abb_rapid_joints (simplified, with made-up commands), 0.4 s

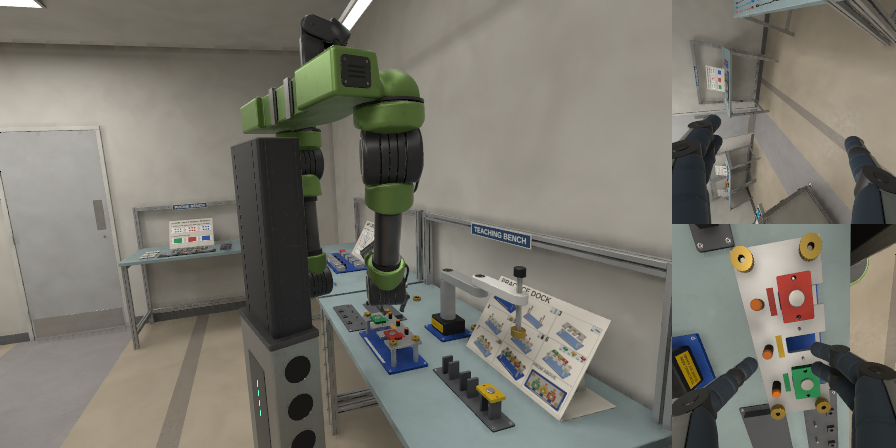R joints -59 20 77 -38 -88 -104, 407 192 984, -2 0 -100, -94 33 2, 56, tips 0 -37 145, 12 36 147, -12 36 147. L joints 88 -12 135 0 -108 0, 94 631 1133, 3 81 -58, -2 -58 -82, 126, tips 0 75 145, 12 -74 147, -12 -74 147. Torso joints 801. Base. Camera -382 -790 1522, 49 86 -16, 86 -50 -6
T_ROB_R: MoveAbsJ [-58.7,20.1,77.2,-37.9,-88.5,-104.2], v10, fine, tool0;
T_ROB_R: g_MoveTo 56.4;
T_ROB_R: Set_thumb [0.0,-37.1,145.5];
T_ROB_R: Set_index [11.5,36.2,146.6];
T_ROB_R: Set_middle [-11.5,36.4,146.6];
T_ROB_L: MoveAbsJ [88.4,-12.0,134.7,0.0,-108.0,-0.4], v10, fine, tool0;
T_ROB_L: g_MoveTo 126.1;
T_ROB_L: Set_thumb [0.0,75.2,145.4];
T_ROB_L: Set_index [11.5,-74.1,146.5];
T_ROB_L: Set_middle [-11.5,-74.1,146.5];
Set_torso [800.6];
Set_base [0.0,0.0,0.0];

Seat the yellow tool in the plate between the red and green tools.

T_ROB_R: MoveAbsJ [-49.6,4.8,95.1,-36.8,-86.0,-112.4], v300, fine, tool0;
T_ROB_R: g_MoveTo 56.9;
T_ROB_R: Set_thumb [0.0,-36.9,145.5];
T_ROB_R: Set_index [11.5,36.7,146.7];
T_ROB_R: Set_middle [-11.5,36.8,146.7];
T_ROB_L: MoveAbsJ [88.4,-11.9,134.6,0.0,-108.0,-0.4], v10, fine, tool0;
